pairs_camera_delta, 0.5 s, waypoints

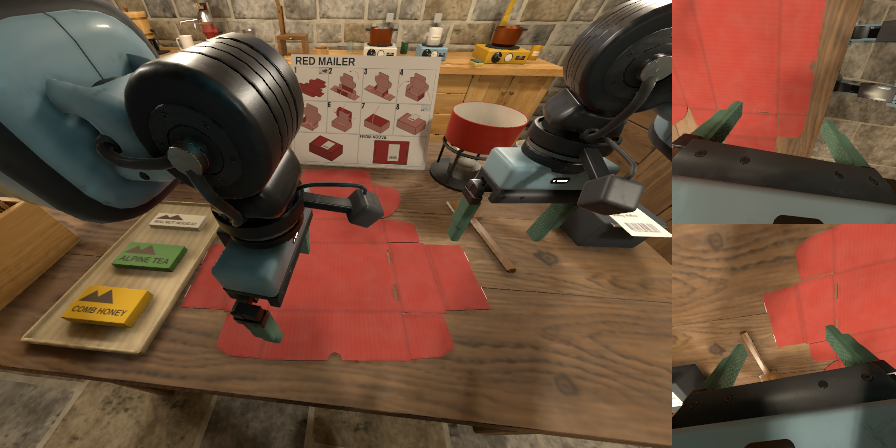R 236 11 329, 0 69 72, -100 0 0, 110. L -60 77 286, 0 66 75, -19 74 -65, 110. Base. Head 0 46. Camera 390, 0 -69 -72

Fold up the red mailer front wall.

R: position x=-21 y=-2 z=+23 rotation rx=+0.0 ry=+22.0 rz=+22.9 | L: position x=+0 y=+1 z=+0 rotation rx=-0.1 ry=+0.0 rz=+0.0 | base forward=+0 left=+0 turn_left=+0.0 | head pan=+0.1 tilt=+0.1
